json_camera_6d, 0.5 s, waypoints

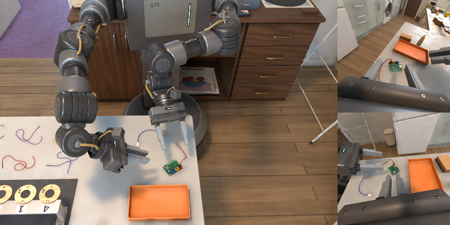R -71 126 803, 77 29 57, 22 72 -66, 13. L 18 96 872, 22 95 -20, -96 18 -22, 62. Camera 773, 2 -68 -73
{"right": {"position": [-0.071, 0.126, 0.803], "rotation": [0.599, -0.635, -0.488, 0.217, 0.716, -0.664], "gripper": 0.013}, "left": {"position": [0.018, 0.096, 0.872], "rotation": [0.170, -0.240, -0.956, -0.960, 0.181, -0.216], "gripper": 0.062}}

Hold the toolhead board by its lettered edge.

{"right": {"position": [-0.071, 0.125, 0.804], "rotation": [0.598, -0.631, -0.494, 0.212, 0.719, -0.662], "gripper": 0.013}, "left": {"position": [-0.002, 0.117, 0.874], "rotation": [0.229, -0.203, -0.952, -0.918, 0.279, -0.281], "gripper": 0.062}}
